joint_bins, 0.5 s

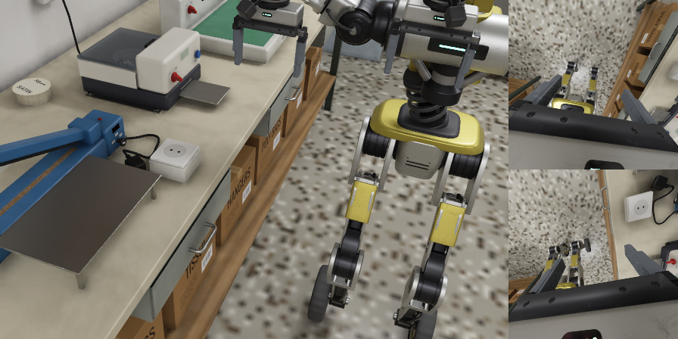R joints -7 116 30 111 -57 99 -148, 331 -348 1150, 0 0 -100, 0 -100 0, 110. L joints 130 3 -90 82 129 -98 81, 336 -60 1196, 0 0 -100, 0 -100 0, 110. Torso joints 409. Camera 1194 -88 1589, -75 -24 -61, -34 94 5

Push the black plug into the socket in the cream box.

128 129 129 127 129 129 127 255 129 128 129 126 129 127 127 255 110
